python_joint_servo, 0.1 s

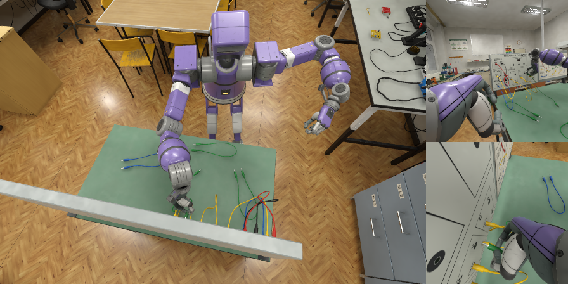R joints 101 17 -39 57 38 -103 141, 707 -178 195, 54 45 -71, -23 -73 -64, 0, tips 18 36 107, 19 55 109, 6 45 63, -10 43 56. L joints 112 116 -89 120 152 -40 -37, 371 341 234, 21 -63 -75, -89 20 -42, 10, tips 17 -29 107, 18 -64 108, 6 -44 74, -10 -41 66. Torso joints 433. Base. Camera 855 -52 1018, -49 -3 -87, 2 100 -4
right.servo_j([1.764, 0.299, -0.688, 1.003, 0.663, -1.806, 2.457])
right.gripper.move(0.000)
right.move_thumb(0.018, 0.036, 0.107)
right.move_index(0.019, 0.055, 0.109)
right.move_middle(0.006, 0.045, 0.063)
right.move_ring(-0.010, 0.043, 0.056)
left.servo_j([1.947, 2.023, -1.551, 2.094, 2.652, -0.704, -0.639])
left.gripper.move(0.010)
left.move_thumb(0.017, -0.029, 0.107)
left.move_index(0.018, -0.064, 0.108)
left.move_middle(0.006, -0.044, 0.074)
left.move_ring(-0.010, -0.041, 0.066)
torso.move(0.433)
base.move(0.000, 0.000, 0.000)

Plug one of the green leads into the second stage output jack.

right.servo_j([1.766, 0.296, -0.688, 0.995, 0.661, -1.800, 2.453])
right.move_thumb(0.019, 0.048, 0.100)
right.move_index(0.022, 0.041, 0.100)
right.move_middle(0.006, 0.046, 0.061)
right.move_ring(-0.010, 0.044, 0.054)
left.move_index(0.017, -0.064, 0.108)
left.move_middle(0.007, -0.044, 0.074)
